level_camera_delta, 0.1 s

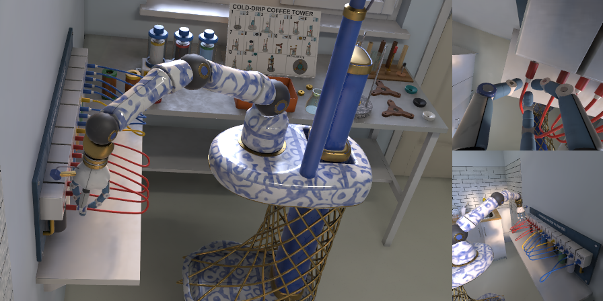R -208 1065 1131, -15 99 -1, 10 2 99, 17, tips 0 -18 146, 13 8 145, -13 9 145. Base. Camera 1253, 9 59 80, 99 -14 0

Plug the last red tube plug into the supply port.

R500500499505493507517t500494501i507503501m490504501 B500500500
